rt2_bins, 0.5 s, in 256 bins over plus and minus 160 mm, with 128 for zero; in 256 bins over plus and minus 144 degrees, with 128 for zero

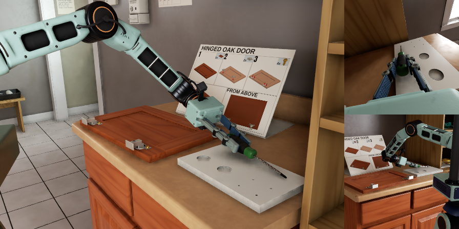R 654 79 55, 32 -88 -35, -94 -34 1, 31. Base. Camera 319 -657 378, 20 93 -29, 98 -22 -3

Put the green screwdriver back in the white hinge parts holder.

0 127 130 115 128 128 128 204 128 128 128
